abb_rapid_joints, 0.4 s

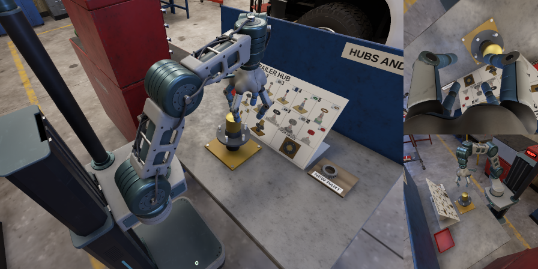R joints 108 -108 24 66 -41 90 25, 415 -109 269, 0 0 -100, 96 28 0, 83, tips 0 -51 157, 51 0 158, 0 51 158, -51 0 158. Torso joints 558. Base. Camera -17 -520 742, 37 61 -70, 81 -58 -8
MoveAbsJ [107.8,-107.7,23.6,66.5,-41.2,90.1,24.7], vmax, fine, tool0;
g_MoveTo 83.1;
Set_thumb [0.0,-51.4,157.5];
Set_index [50.7,0.0,157.7];
Set_middle [0.0,50.7,157.7];
Set_ring [-50.7,0.0,157.7];
Set_torso [557.7];
Set_base [0.0,0.0,0.0];

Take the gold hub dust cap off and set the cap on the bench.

MoveAbsJ [109.3,-116.1,27.4,62.5,-31.8,90.3,39.2], vmax, fine, tool0;
g_MoveTo 83.9;
Set_thumb [0.0,-51.7,157.5];
Set_index [51.2,0.0,157.7];
Set_middle [0.0,51.2,157.7];
Set_ring [-51.2,0.0,157.7];
